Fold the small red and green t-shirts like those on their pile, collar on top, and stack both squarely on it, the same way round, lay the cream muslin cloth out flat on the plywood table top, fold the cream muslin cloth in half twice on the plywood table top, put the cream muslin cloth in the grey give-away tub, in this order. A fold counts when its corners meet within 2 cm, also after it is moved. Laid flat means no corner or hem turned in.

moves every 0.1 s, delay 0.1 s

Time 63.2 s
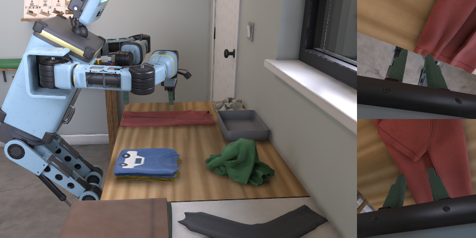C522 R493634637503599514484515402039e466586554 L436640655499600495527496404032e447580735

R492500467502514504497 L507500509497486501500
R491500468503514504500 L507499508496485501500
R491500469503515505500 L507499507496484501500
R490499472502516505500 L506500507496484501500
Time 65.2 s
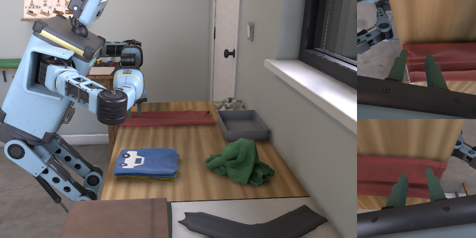C522 R450640610497593536404508473032e446597514 L439643656501593464598493484032e433590752

R487507502501507503500 L499504495499493502500
R489507504500506502500e502503503 L499505495499494502500
R490507505500505502500 L500505495499495502500
R492507506500504502500 L500505495500495502500
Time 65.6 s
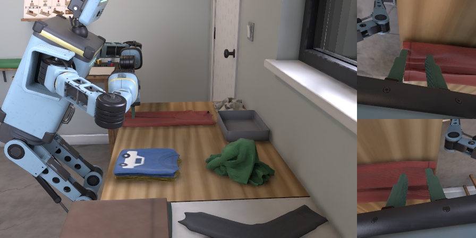C522 R443644612498593538401504485032e446599514 L438645653502593462600496496032e434592751

R493507506500504502500 L500504496500495502500
R494507506500504502500 L499505496500496502500
R495507507500504501500 L499505496500496501500
R496506507500504501500 L500504496500496501500
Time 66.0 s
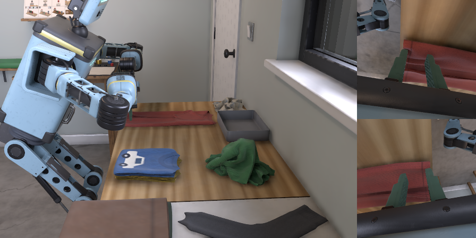C522 R441646614498593538401501490032e447602517 L438647651502593463600499502032e436594749

R497505506500503501500 L500503496500497501500
R499504503500502501500 L500502497
L500501499
hold
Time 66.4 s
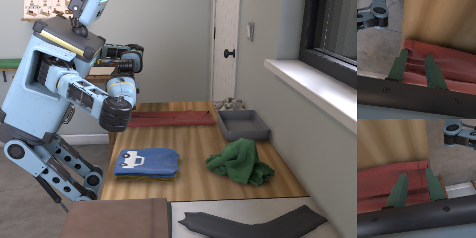C522 R440648616498593538400500494032e448604519 L438648650502593463600500506032e437595748

hold
R500501501 L500502499
R501505504 L500506498
R501508506 L499508497
R501509506 L499508497
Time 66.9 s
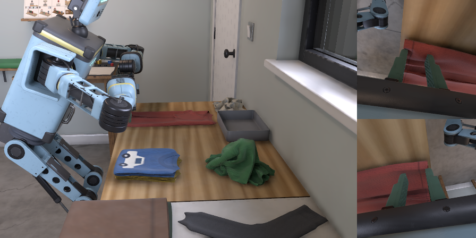C522 R440650617498593538400500494032e448606520 L438650649502593463600500506032e437597747

R501507504 L499507497
R500505502 L500505498
R500503501 L500503499
R500502501 L500503499
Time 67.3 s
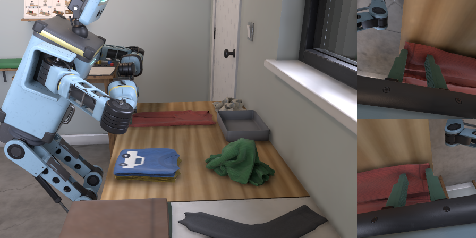C522 R440652619498593538400500494032e449607521 L438652648502593463600500506032e437598746

R500502501
R500502501 L500502499
R500502501500500500494 L501502499500500500494
R502502501 L502503499
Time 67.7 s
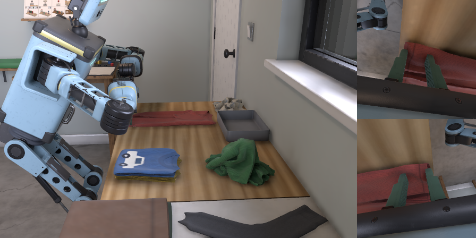C522 R440653619498593538400500494032e449607522 L438653648502593463600500506031e437599746

R503502501500500500490 L503502499500500500495
R503502500 L503502500
R503502500499500500494 L504502500500500500494
R504502500 L504502500
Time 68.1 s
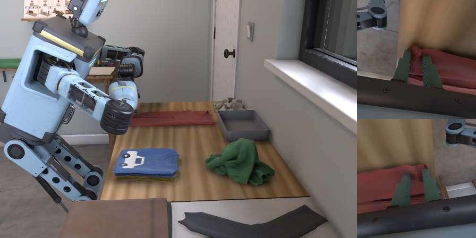C522 R441653619498593538400500494016e449607522 L438653648502593463600500505016e437599745

R504502500500500500494 L504502501500500501495
R505502500 L504502501
R504503500500501500497 L504503500500499500497
R504503500 L504503500
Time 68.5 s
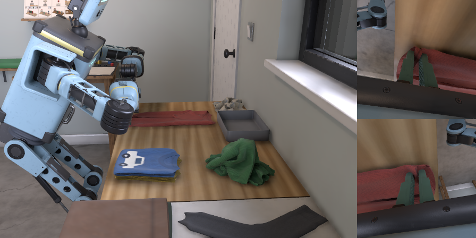C522 R443653619498593538400500494005e449607522 L440654648502593462600500506006e437599746

R503502500 L503502501501500500495
hold
R502503500 L502503500
hold
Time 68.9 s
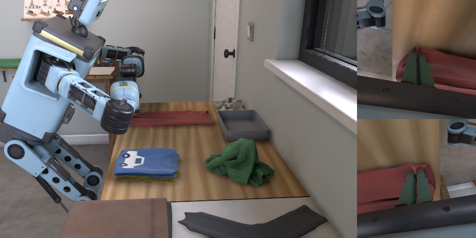C522 R443653620498593538400500494005e449607522 L441654648502593463600500506003e438599745

hold
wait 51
R503497500 L502495501
R504489500 L503488501
R505483500 L505482501
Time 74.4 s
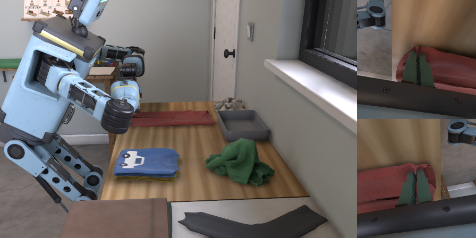C522 R444651620498593537400500494005e450606522 L441651648502593463600500506003e438597745

R506479500500499501500 L506478501
R508478500499499501495 L507477501
R510477500 L508477501
R511478500 L510477501
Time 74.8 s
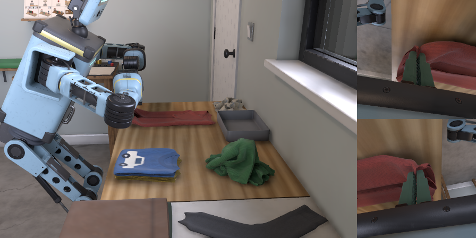C522 R447641620497593537400499494003e452601523 L444642648502593463600500506003e439592746

R512478499 L512477502e501484503
R513480500 L513479502e501484503
R514482500 L514481502
R514485500 L513484502
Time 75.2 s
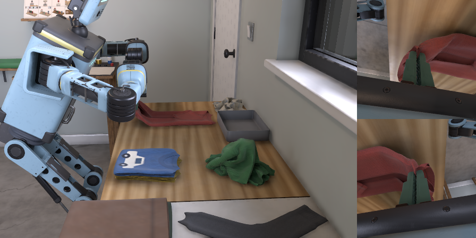C522 R453633619497593537400499494003e453596523 L450632649502593463600500506003e439586746

R511488500 L511487502
R506493500 L507493501
hold
L500500500
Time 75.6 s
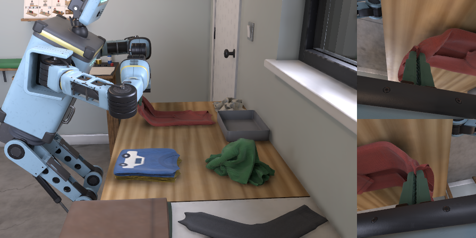C522 R456629619497593537400499494003e454594524 L453629650502593463600500506003e440584746

hold
B499500500
B492500500
R500500500 B478500500
B462500499
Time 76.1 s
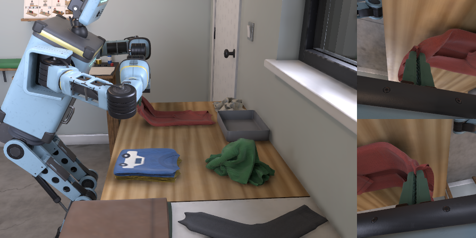C522 R453630619497593537400499494003e450594523 L450629650502593463600501506003e436584746

B450501499
B444501499
B445501500
B451500500
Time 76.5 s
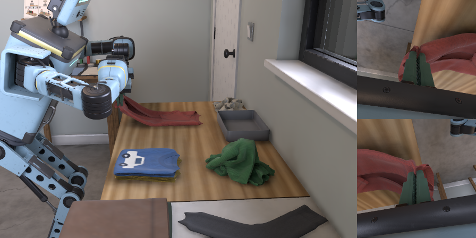C522 R429629618497593537400500494003e427594522 L426629648502593463600500506003e413584744

B462500500
B477500499
hold
hold
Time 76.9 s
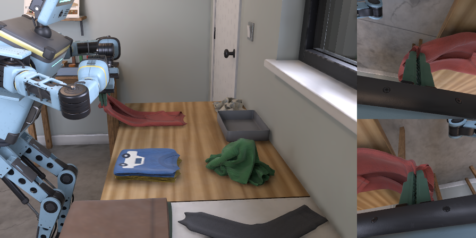C522 R417629617498593537400500494003e415594521 L414629647503593463600499506003e402584744

hold
hold
hold
hold
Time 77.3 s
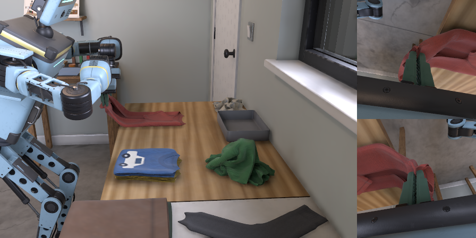C522 R419629617497593537400499494003e416594521 L416629648502593463600500506003e403584744

hold
R496497500 L496497500
R491494499 L491494500
R488491499 L488491500
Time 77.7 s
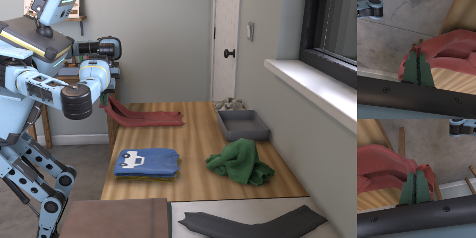C522 R417628617497593537400499494003e416593521 L414628648502593463600500506003e403583744

R487490499 L488489499
R487488499 L488488499
R488486499 L488487499
R489485499 L489485500
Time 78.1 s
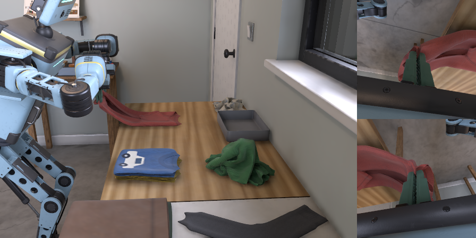C522 R411623617497593537400499494003e417590522 L409622647502593463600500506003e403580744

R491484499 L491484500
R492483499 L493484499
R493483500 L494483499
R495483500 L494483500
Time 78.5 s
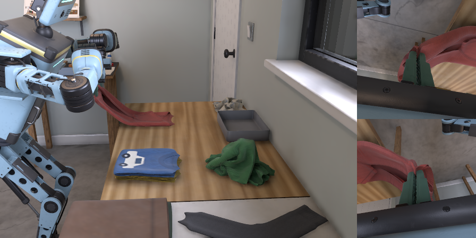C522 R408615616497593537400499494003e418586523 L405615647502593463600500506003e403576743

R496484499 L495484500
R497485499 L497486500
R498488500 L499488500
R499493501 L499492500e499493501
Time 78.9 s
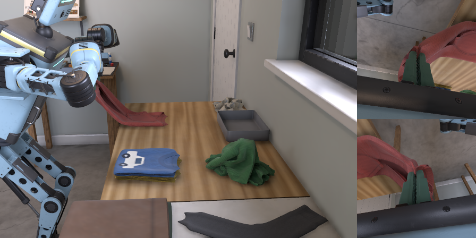C522 R406609616497593537400499494003e419582523 L404609647502593463600500506003e403573743

Le499495501
R500500500
hold
R500499500500500499500
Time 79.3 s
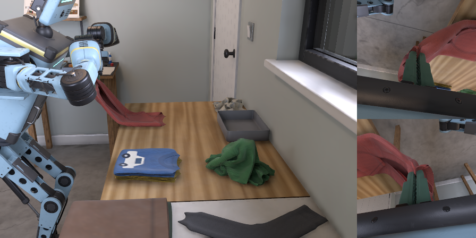C522 R406608616497593537400499494003e419582524 L404608647502593463600500506003e403571743

hold
hold
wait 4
R497498499 L497498500
R493496499 L493497500
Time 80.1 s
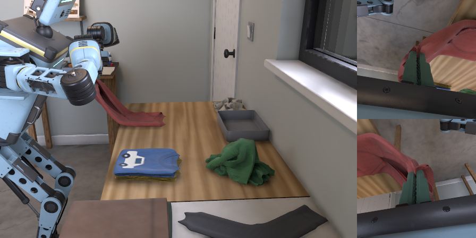C522 R406608616498593537400500494003e419581524 L404608647502593463600500506003e403571743

R492495499 L492496500
R493496500 L493495499
R494496500 L494495499
R495496499 L495496500
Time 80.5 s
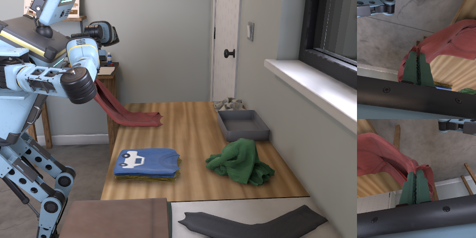C522 R403606616498593537400500494003e419580524 L401606647502593463600500506003e403570742

R496496499 L496497500
R498497500 L497497500
R499498500
L500498500
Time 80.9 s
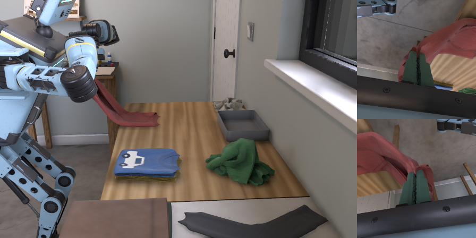C522 R401605616498593537400500494003e419579525 L399605647502593463600500506003e403569742

R502500500500500502500 L502499500500500502500
R505501500500500503500 L505501500499500503500
R509502500500500504500e498501497 L509503500499500504500
R514503501500500505500 L514503500500500504500
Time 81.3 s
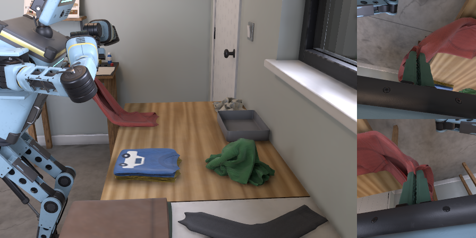C522 R403605616495593537400497494003e419580524 L401605647499593462600503506003e403570743

R518503501500500504500 L518504501500500505500
R521505501500500504500 L521504501500500505500
R523506501499500504500 L523505501499500504500
R524506501499500505500 L523505500499500504500
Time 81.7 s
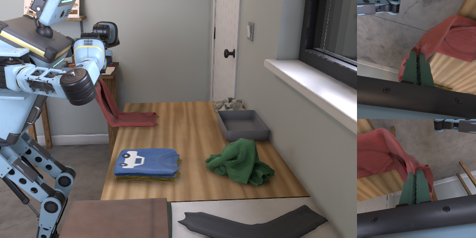C522 R411607616489592537401490494003e419583524 L409607647493592462599510506003e404574742

R523505501500500506500 L523505500500500505500e504505496
R523506501500500506500 L523506500500500507500e505504494
R525507501500500507500 L525506501499500507500
R526507501499500508500 L526507501499500508500
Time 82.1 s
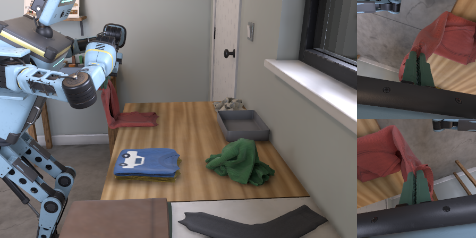C522 R421609616481591536402482494003e419586526 L419610647485591462598519506003e406577740

R526508502499500508500 L526508501499500508500
R527509502499500507500 L527508501500500508500
R527509502500500508500 L527508501500500508500
R526510501500500508500 L526510501499500508500
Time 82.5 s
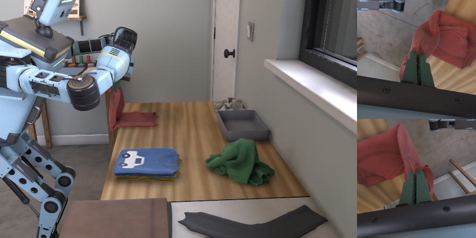C522 R433613617470588535405470494003e422589531 L431613648474588461595530506003e409581734

R525511501499500508500 L525511500499500508500
R524511501499500507500 L524511500499500507500
R523512502499500507500 L523512501499500507500
R523514502500500507500 L523513501500500507500
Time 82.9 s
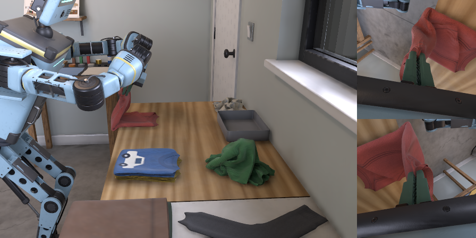C522 R444618617459584535409459494003e424591538 L442618648464584460591541505003e413585727

R522515502500500507500 L522514501500500507500
R521515501499501507500 L521515500499500507500
R519515501499501506500 L519515500499500507500
R517515501500500506500 L517515501500500506500
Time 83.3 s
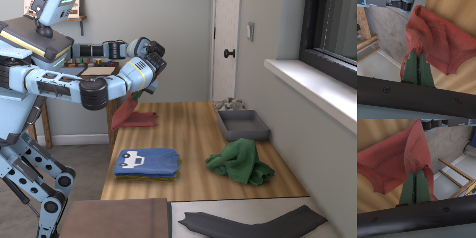C522 R453624618450580535414449495003e426593547 L451624648455580460586551505003e417588718

R515515501500500505500 L515515500500500505500
R514515501499500504500 L514515500500500504500
R512515501499500504500 L512514500500500504500
R511515501500500504500 L511514500500500504500
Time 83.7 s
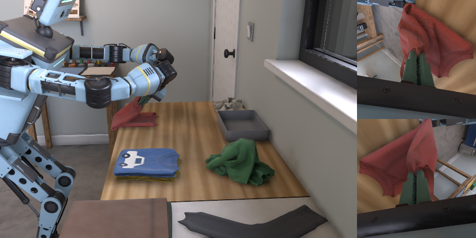C522 R460631618445576534418443495003e428595556 L457631649449576460582557505003e419590709

R510515500500500503500 L510515500499500503500
R509514500500500503500 L509514500499500503500
R508513501499500503500 L508513500500499503500
R507513501499500502500 L507513500500500502500
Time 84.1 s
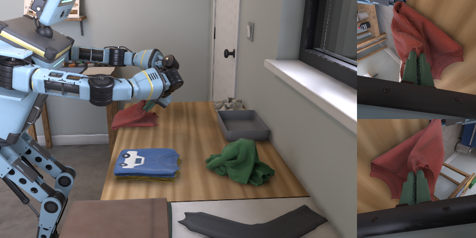C522 R464637618441573534422438495003e428595565 L461637649445573459579562504003e421592699

R507513501500500502500 L507513500500500502500
R505512500500500502500 L505511499500500502500
L502507499
R501502500 L501502500500500501500
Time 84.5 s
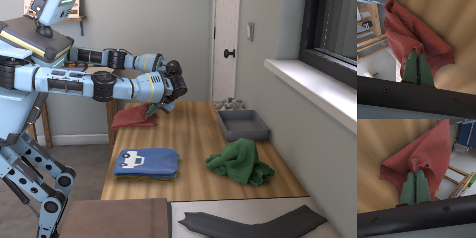C522 R466642618439571534423436496003e427595575 L464642649443571459577564504003e421593690

R500500500 L500500500
hold
R500500500500500501500
hold
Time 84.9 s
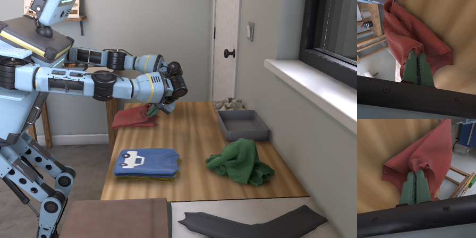C522 R466642618439571534423436496003e427595576 L464642649443571459576564505003e421593688

hold
hold
hold
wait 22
R501500499500500500510 L501500501500500500510
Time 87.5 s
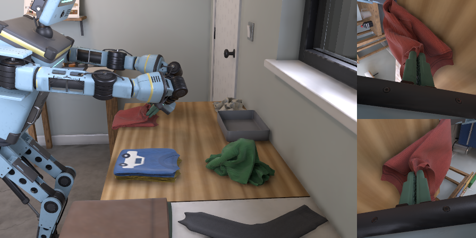C522 R466642618438571534424436496003e427594576 L464642649443571459576564504003e421593688

R501500499500500499508 L501501501500500499507
R501501500 L501501501
R501501499500500499507 L501501501500500499508
L501500501
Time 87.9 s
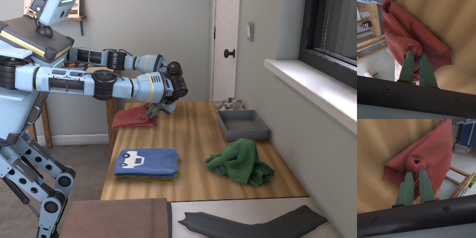C522 R467643618439572534423437495012e427594576 L464643649444572459577563504016e421593689

R501500499500500498513 L501500501500500499510
R501501499500500497500 L501500501501500498500
R501500498501500496507 L500500502501500496506
R500496499501500493500 L500496502501500492500
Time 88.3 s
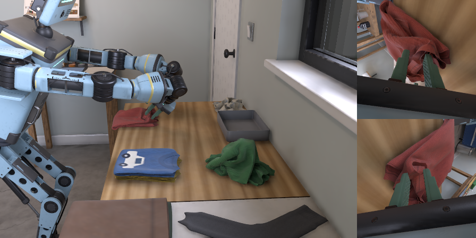C522 R467643618442574534420440495032e428595570 L465643650446574460579561505032e421593693

R500492499501500490507 L500492502500500489507
R498489498501500488500 L498489501500500488500
R497489498501501487503 L497489501501499488503
R496492499501500487500 L496492501501499487500e493490533
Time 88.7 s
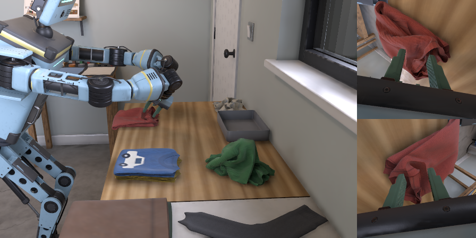C522 R467639617456583535411455495042e427595554 L464639650460582460589546505042e419591709

R495495499501500486500 L495496501501500486503e492492531
R494498499501500486500 L493498500501500486500
R492499499501500486505e494498473 L492499500501500486500
R490498500501500487500 L490499500501500486500
